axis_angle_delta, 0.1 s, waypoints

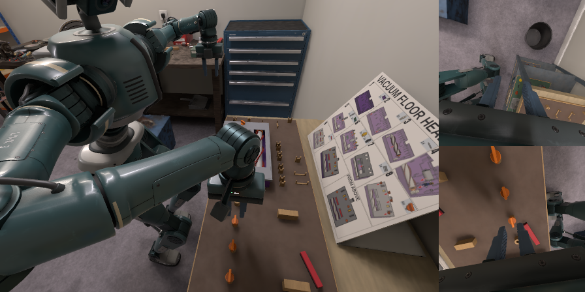R 419 -281 81, 0 0 -100, -100 2 0, 20. L 260 346 165, 0 1 -100, 100 0 0, 40. Base. Camera 430 -528 507, -13 74 -66, 99 14 -4

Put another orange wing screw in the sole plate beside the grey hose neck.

right position: -0.1 0.0 -1.7; rotation: -0.39 -0.33 -0.86 0.2
left position: 0.1 0.0 0.0; rotation: -0.57 0.08 0.82 0.4
base: 0.0 0.0 0.0
